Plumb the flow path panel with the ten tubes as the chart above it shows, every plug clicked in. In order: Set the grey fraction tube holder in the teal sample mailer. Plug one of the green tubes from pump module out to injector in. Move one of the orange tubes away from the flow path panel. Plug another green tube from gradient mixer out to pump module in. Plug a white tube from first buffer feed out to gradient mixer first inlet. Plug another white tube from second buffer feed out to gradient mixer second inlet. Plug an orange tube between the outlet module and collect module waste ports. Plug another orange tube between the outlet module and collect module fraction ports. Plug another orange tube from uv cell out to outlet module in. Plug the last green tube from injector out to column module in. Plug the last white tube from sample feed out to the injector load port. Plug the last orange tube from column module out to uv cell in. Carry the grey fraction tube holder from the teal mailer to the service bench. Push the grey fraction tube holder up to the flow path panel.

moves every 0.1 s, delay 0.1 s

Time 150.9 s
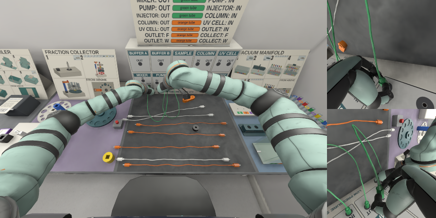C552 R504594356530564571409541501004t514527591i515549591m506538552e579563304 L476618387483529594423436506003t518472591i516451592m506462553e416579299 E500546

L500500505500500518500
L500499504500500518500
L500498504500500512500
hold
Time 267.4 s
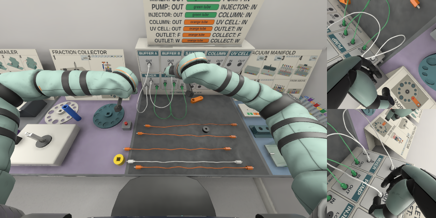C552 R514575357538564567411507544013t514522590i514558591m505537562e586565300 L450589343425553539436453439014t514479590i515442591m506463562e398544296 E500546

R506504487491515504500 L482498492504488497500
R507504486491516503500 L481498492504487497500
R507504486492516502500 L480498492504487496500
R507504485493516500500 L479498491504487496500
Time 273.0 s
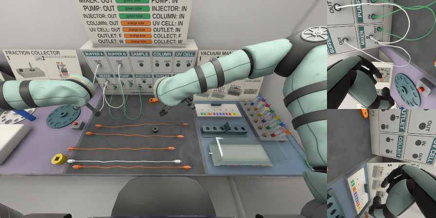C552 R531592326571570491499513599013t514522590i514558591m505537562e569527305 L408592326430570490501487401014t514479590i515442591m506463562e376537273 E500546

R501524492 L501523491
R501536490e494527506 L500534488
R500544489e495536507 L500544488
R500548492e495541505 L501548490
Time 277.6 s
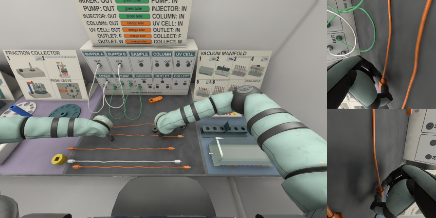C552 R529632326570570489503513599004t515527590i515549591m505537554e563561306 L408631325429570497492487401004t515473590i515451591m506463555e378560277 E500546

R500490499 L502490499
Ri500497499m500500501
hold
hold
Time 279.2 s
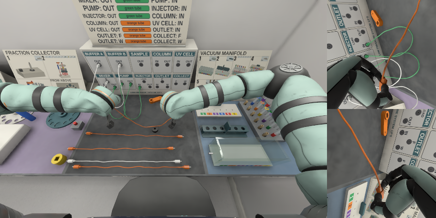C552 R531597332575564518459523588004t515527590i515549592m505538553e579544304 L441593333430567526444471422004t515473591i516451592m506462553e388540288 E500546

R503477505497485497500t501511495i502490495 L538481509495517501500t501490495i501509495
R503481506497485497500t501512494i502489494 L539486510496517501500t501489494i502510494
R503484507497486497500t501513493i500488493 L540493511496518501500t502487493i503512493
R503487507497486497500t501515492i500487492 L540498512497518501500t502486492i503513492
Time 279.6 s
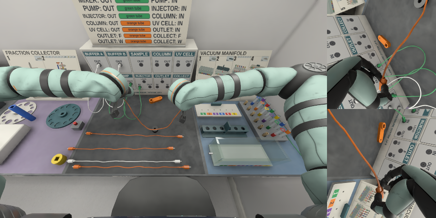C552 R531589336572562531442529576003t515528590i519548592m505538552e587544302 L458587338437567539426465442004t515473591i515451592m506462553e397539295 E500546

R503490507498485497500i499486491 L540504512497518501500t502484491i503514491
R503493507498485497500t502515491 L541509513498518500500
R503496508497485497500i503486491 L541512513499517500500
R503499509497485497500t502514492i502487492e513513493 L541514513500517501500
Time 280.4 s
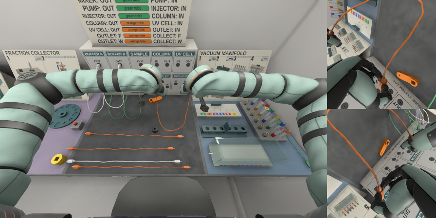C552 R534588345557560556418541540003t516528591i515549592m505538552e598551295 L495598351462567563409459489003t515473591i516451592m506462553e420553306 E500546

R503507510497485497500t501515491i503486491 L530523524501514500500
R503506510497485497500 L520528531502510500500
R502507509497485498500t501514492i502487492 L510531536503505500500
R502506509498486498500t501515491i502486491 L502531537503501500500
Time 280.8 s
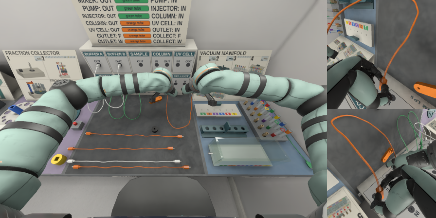C552 R534592350545561565413546518003t516528591i515549592m505538552e602554292 L506610365471566569409458502003t515473591i516451592m506462553e432562307 E500546

R502505508498488498500 L498526535
R502504506498490498500t500511494i502490494 L497520531502500499500
R501503504499493498500t500507496i500494496 L497511524
R500501502499495499500 L497504515
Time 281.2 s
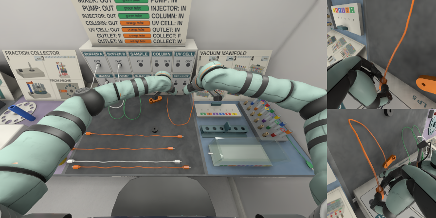C552 R535594353537562569413548504003t515528591i515549592m505538552e603555291 L506618378472565571409459501003t515473591i516451592m506462553e441566306 E500546

L497500506
L498498501t501488494i502511494
Lt500493496i501507496m500500499
hold
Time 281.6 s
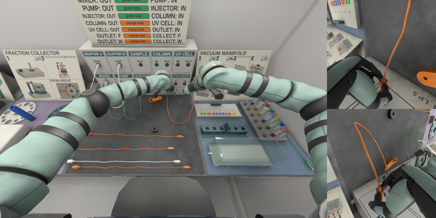C552 R535595354536562570413549501004t515528590i515549592m505538552e603555291 L506619381472565571409459501003t515472591i517451592m506462553e442567306 E500546

hold
hold
R498498499 L498499498
R497498498
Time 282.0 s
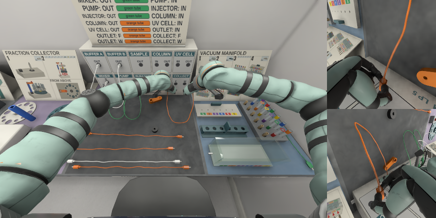C552 R535595354536562570413549501004t515528590i515549592m505538552e603555291 L506619381472564571409459501004t514473590i515452592m506462552e442567306 E500546

L498499498
hold
hold
hold
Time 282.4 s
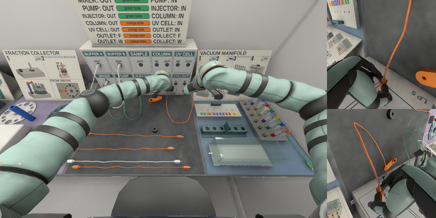C552 R535595354536562570413549501004t515528590i515549592m505538552e603555291 L505619381472564571409459501004t514473590i515452592m506462552e441567306 E500546

hold
L498497500
L498496501
L498497501
L499498501
L499498501
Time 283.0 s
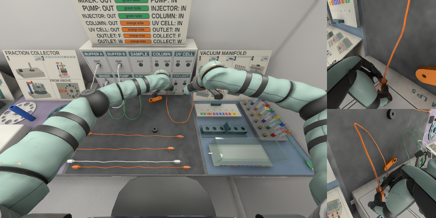C552 R535595354536562570413549501004t515528590i515549592m505538552e603555291 L505619382472564571409459501004t514473590i515451592m506462552e442566306 E500546

L499498501
L499498502
L499498502
L499498502t501492496
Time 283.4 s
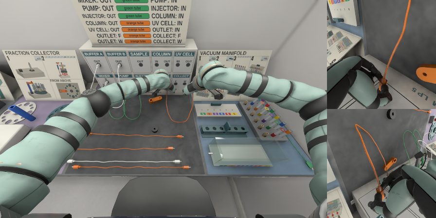C552 R535595354536562570413549501004t515528590i515549592m505538552e603555291 L505619383472565571409459501004t515473590i515451591m506462552e443566306 E500546

L499498502501500500500t501490496i501509496m500500501
L499498502505502500500t501488495i502510495
L498499501509504500500t501487494i502511493
L497499500512505500500t501486493i503513492
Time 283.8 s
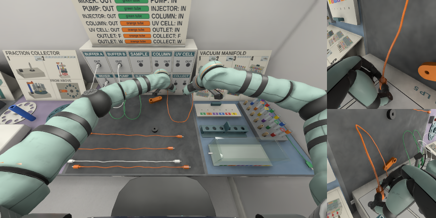C552 R535595354536562570413549501004t515528590i515549592m505538552e603555292 L505618384474559576409459501003t516473590i518452592m506462553e441567306 E500546

L498499500515507500500t500485492i500514491
L499500499516507500500
L499499500516507500500t501485492
L499498500514507500500
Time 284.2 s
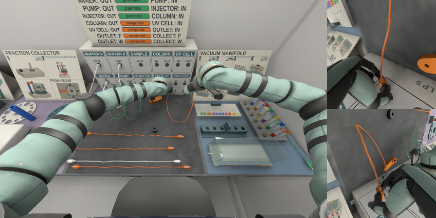C552 R535595354536562570413549501004t515528590i515549592m505538552e603555292 L506618384481543588409459500003t516473590i516451592m506462553e435572305 E500546

L498498500511505500500
L498499500506503500500
L499498500
hold
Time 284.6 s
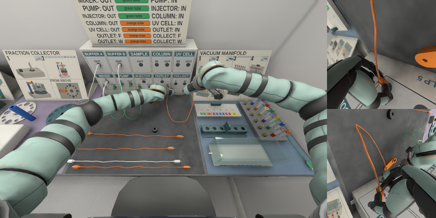C552 R535595354536562570413549501004t515528590i515549592m505538552e603555291 L506618384487531594409458501003t516473590i516451592m506462553e433575303 E500546

hold
Lt501478487i503519485
Lt502475484i504522482
L498498501500501500500t502474483i504523481
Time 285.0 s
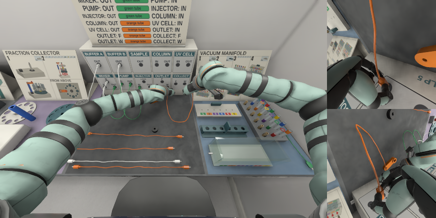C552 R535595354536562570413549501004t515528590i515549592m505538552e603555291 L506618384487531594409458501003t516472591i516451592m506462553e433576303 E500546

L498498502i505523481
L499498503t502475482
L499498504
L498498505
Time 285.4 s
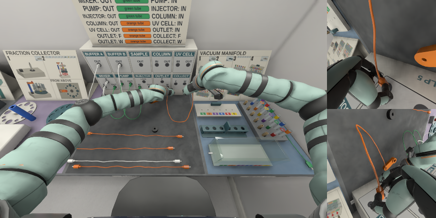C552 R535595354536562570413549501004t515528590i515549592m505538552e603555292 L506618385488531594409458502003t517472591i515451592m506462553e433575304 E500546

L498499506500500501500
L498499505500500508500
L498499504501499515500e516483506
L498499504500499518500e519482506
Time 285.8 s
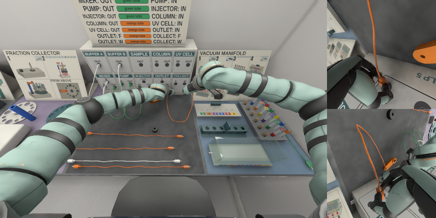C552 R535595354536562570413549501004t515528590i515549592m505538552e603555292 L506618386483529594416446502003t517472591i515451592m506462553e436572306 E500546

L498499505500500518500
L498499505500500519500
L497499505500499517500
L497499505500499511500
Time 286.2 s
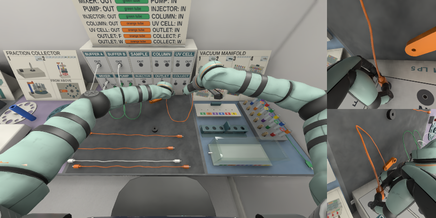C552 R535595354536562570413549501004t515528590i515549592m505538552e603555292 L505618386477524594431428502003t518472591i515451592m506462553e444567307 E500546

L497499504
hold
L497498502500500500500
Rt500507497i502493496 L499499499
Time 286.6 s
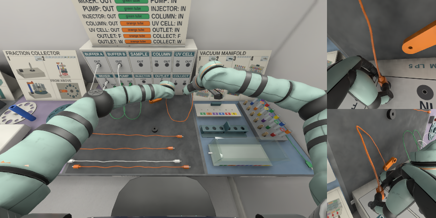C552 R535595354536562570413549501004t515528590i515549592m505538552e603555292 L505618386476523594434425502003t517472591i515451592m506462553e445566306 E500546

hold
hold
hold
L499498499
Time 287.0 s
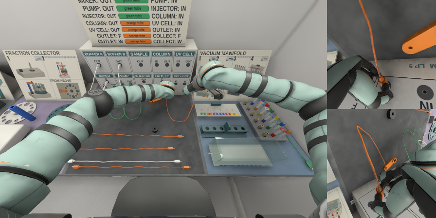C552 R535595354536562570413549501003t515528590i517549591m505538552e603555291 L505618386476523594434425502003t517472591i515451592m506462553e445566306 E500546

hold
Lt500475481i506524479
hold
Lt501476483i506523481
Lt499487493i503513492
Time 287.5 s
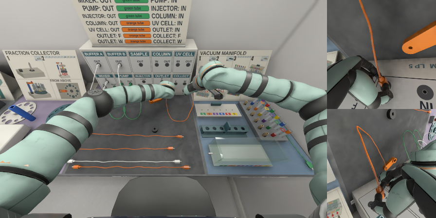C552 R535595354536562570413549501003t515528590i517549591m505538552e603555291 L506618386476523594434425502004t517473591i515451592m506462553e445566306 E500546

Lt500501500i500501500
Li500499500
Lt500502500i500498500
Lt500502500i500497500
Lt500504500i500497500
Lt498504500i499495500m500501504
Lt498502500m500501506
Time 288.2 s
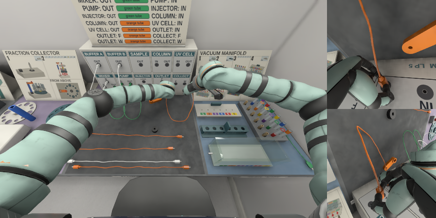C552 R535595354536562570413549501003t515528590i517549591m505538552e603555291 L505618386476523594434425502008t517476591i515448592m506462553e445566306 E500546

Lm500501506
Lt499500499m499500505
Li500500499
Lt499500500m500500502
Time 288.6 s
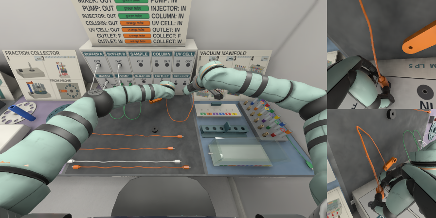C552 R535595354536562570413549501003t515528590i517549591m505538552e603555291 L505618386476523594434425502011t515477590i514444592m505463561e445566306 E500546

L499499499500500499500
L498499500500500497500m500500501
L497498498500500494500
L498498494500500491500
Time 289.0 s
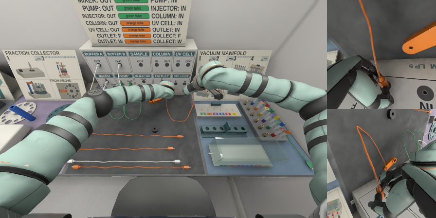C552 R535595354535562570413549501003t515528590i517549591m505538552e603555291 L505618386477524594430428502011t515477591i514444591m505464562e443567306 E500546

L498499492500500487500
L498499490501500484500
L498498490501500483500
L498498490500500484500
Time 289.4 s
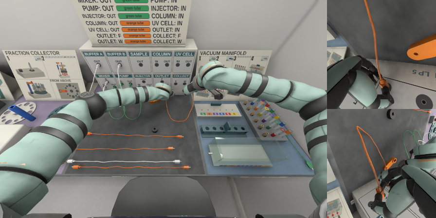C552 R535595354535562570413549501003t515528590i517549591m505538552e603555291 L505618382483529594416446501011t515477591i514444591m505463562e435571305 E500546

L499499492500500487500
Rt502507497i500493497 L499499495501500491500
L499498497
L499498498500500499500
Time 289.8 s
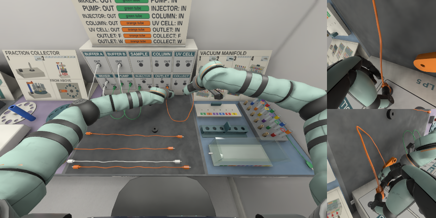C552 R535595354536562570413549501004t515527590i516549592m505538552e603555291 L505618380487531594409458501011t515477591i514444591m505463562e430576303 E500546

hold
hold
hold
hold
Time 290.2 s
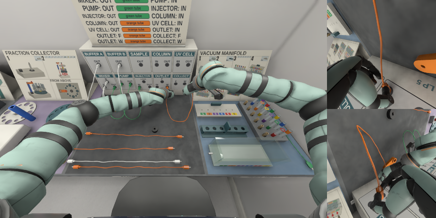C552 R535595354536562570413549501004t516527590i515549592m505538552e603555291 L505618380487531594409458501011t515477591i514444591m505463562e430575303 E500546

L500499501t500497500i500503501
L500499502t500495500i501505501
Li501505500
L499499500i501504500
hold
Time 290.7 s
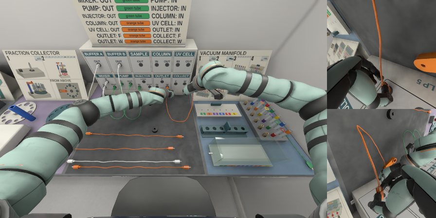C552 R535595354536562570413549501004t516527590i515549592m505538552e603555291 L505618381487531594409458501004t515473591i515449592m505463562e431575303 E500546

L499498500t500499500
L500498501t500498500
L500498502t500501499i500503499
Lt501496497i501507496m500500498
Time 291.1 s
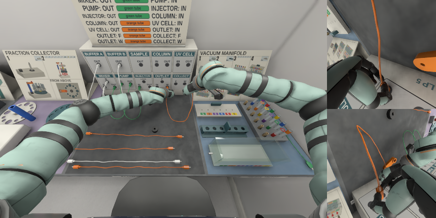C552 R535595354536562570413549501004t516527590i515549592m505538552e603555291 L505618382487531594409458501001t515471590i516451592m505463562e431575303 E500546

L500498501t499499500i499500499m500500501
L500498501t499499501m500500501
L499497502
L499498503t500499500i501503499
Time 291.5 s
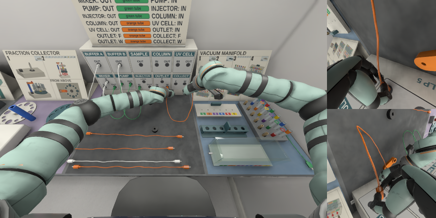C552 R535595354536562570413549501004t516527590i515549592m505538552e603555292 L505618382487531594409458501001t515471589i515450592m505464562e432575304 E500546

L499499504t500496499i501507497m500500498
Lt500493497i502511495m500500497
L499500505t500491497i502512494
Lm500500497
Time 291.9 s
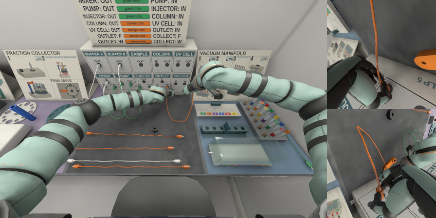C552 R535595354536562570413549501004t516527590i515549592m505538552e603555292 L505618383487531594409458501001t516471589i515451592m505463560e432575304 E500546

hold
Li502511494m500500497
hold
Lt500492497i502510494m500500497
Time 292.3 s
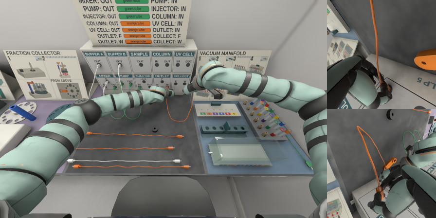C552 R535595354536562570413549501004t516527590i515549592m505538552e603555292 L506618383487531594409458501001t516471589i515451592m505463557e432575304 E500546

Rt499507497 Lt500492498
Lm500500498
Lm500499498
hold
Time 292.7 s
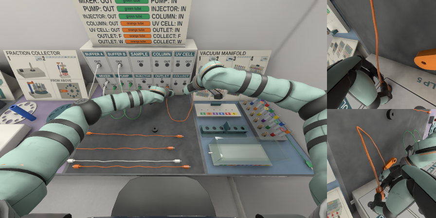C552 R535595354536562570413549501004t515527590i515549592m505538552e603555292 L506618383487531594409458501002t516471589i515451592m505463554e432575304 E500546

hold
hold
hold
R498499501 L499499502t499495499i501506497
R497500501 L499499501t500499500i500501500
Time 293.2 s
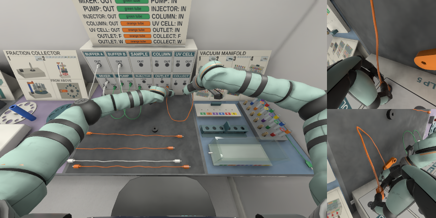C552 R534595355535562570413549501004t515527590i515549592m505538552e603555292 L505618383487531594409458501002t516471589i515451592m505462553e432575304 E500546

R496502503 L500499500t500501500i500499500
R495504506500499499500 L500498498t500502500i500498500
R496507510 L500497494t500503501i500497500
R497510513501500500500 L500496488t500504500i500496500
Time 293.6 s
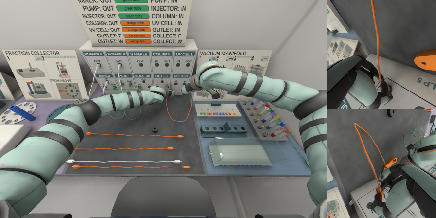C552 R533597357535562570413549500004t515527590i515549592m505538552e600557293 L506618382487531594409458501004t516472589i515449592m505462553e431575303 E500546

R498513515 L501490480t499506501i499493500m500501504
R498514517 L502484473m500500505
R499515519t501509496i501492495 L502479470496498500500m500500505
R500516520t502510495i502490494 L500476470492496500500m500500505
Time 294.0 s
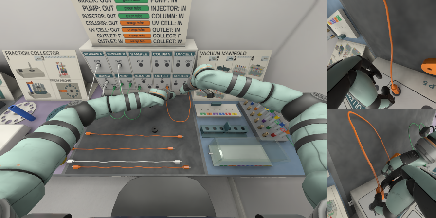C552 R533605367536562570413549501004t515527590i515549592m505538552e596561295 L506611370485535593409458501013t515478590i514442592m505463558e426575303 E500546

R500516520t502512494i503489493 L498479474489494499500t499501501m500501504
R500514520t502513493i503488492 L495483478486493499500
R499510519t502515492i502487491 L494485480485493500500e499481506
R499507516i502486491 L494486482486494500500m500500501
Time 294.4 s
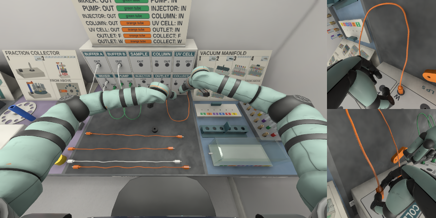C552 R533611375536562570413549501003t516527591i515549591m505538552e591565297 L504605360477552582409459501013t514479591i514442592m505464562e424568304 E500546

R499503513 L495487483487494500500
R499500511t501514493i503488493 L496488486489495500500
R500499507t500509496i501492496 L497492490492496500500
R500498503t499507497i501494497 L498495494495498500500
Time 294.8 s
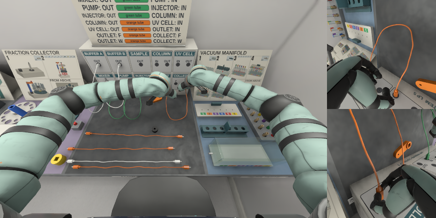C552 R533612380536561570413549501004t516527591i515549592m505538552e587566299 L502601355472563572409459501013t514479591i514442592m505464562e424562306 E500546

R499498501 L499496496497499500500
L499498498
hold
hold
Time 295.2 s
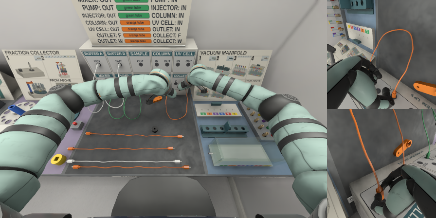C552 R533612381535561571413549501004t515527591i515549592m505538552e587566299 L502601354471565571409459501013t514479591i514442592m505464562e424562306 E500546

R500498499
R500498500
R499498501
R499498501
R499498501
